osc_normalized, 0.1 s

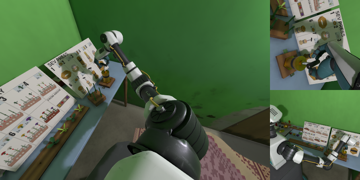R 585 -448 193, 21 -24 -95, 62 78 -6, 33, tips 14 23 124, 23 70 126, 7 71 125, -10 40 66, -21 39 60. Base. Head -56 47. Camera 76 -54 624, 33 -57 -75, -83 -56 7

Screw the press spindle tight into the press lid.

[0.002, -0.001, 0.001, 0.011, 0.001, -0.084, 0.33, 0.000, 0.000, 0.000, 0.000, 0.000, 0.000, 0.000, 0.000, 0.000, 0.000, 0.000, 0.000, 0.000, 0.000, 0.000, 0.000, 0.000, 0.000, 0.000, 0.000]
